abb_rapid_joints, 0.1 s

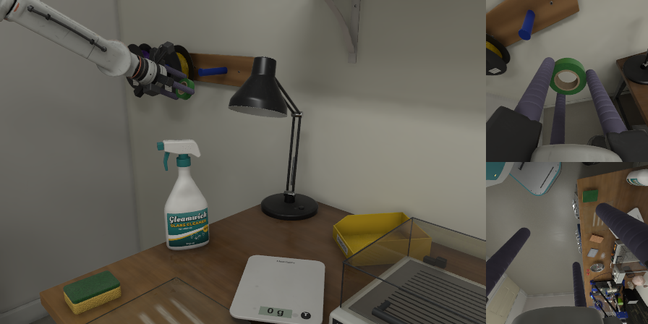R joints 151 6 78 66 93 142 -171, 429 68 518, 0 0 -100, 0 100 0, 116. L joints 154 -4 -50 107 5 6 -173, 573 723 342, 50 76 -41, 79 -60 -16, 58. Torso joints 605. Camera 946 -500 520, -15 94 -31, 99 15 -1
T_ROB_R: MoveAbsJ [151.0,6.2,78.1,66.5,92.8,141.9,-170.9], vmax, fine, tool0;
T_ROB_R: g_MoveTo 116.0;
T_ROB_L: MoveAbsJ [153.9,-4.1,-49.6,106.6,4.7,5.6,-172.7], vmax, fine, tool0;
T_ROB_L: g_MoveTo 58.1;
Set_torso [604.9];

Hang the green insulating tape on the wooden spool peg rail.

T_ROB_R: MoveAbsJ [151.0,6.2,78.1,66.3,92.8,142.1,-171.0], vmax, fine, tool0;
T_ROB_L: MoveAbsJ [149.4,-2.6,-54.7,109.0,-9.1,22.4,-164.5], vmax, fine, tool0;
T_ROB_L: g_MoveTo 48.4;
